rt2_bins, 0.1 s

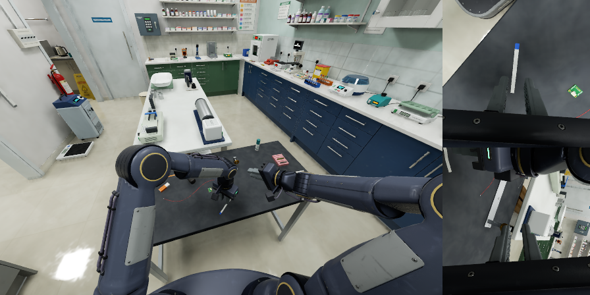R 469 -182 1043, 69 54 -48, 24 45 86, 16. L 446 -64 885, 0 0 -100, 64 77 0, 22. Base. Camera 58 -9 1540, 77 -7 -64, -9 -100 0

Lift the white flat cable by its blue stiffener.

0 128 128 128 128 128 128 219 127 128 127 128 127 127 203 128 128 128
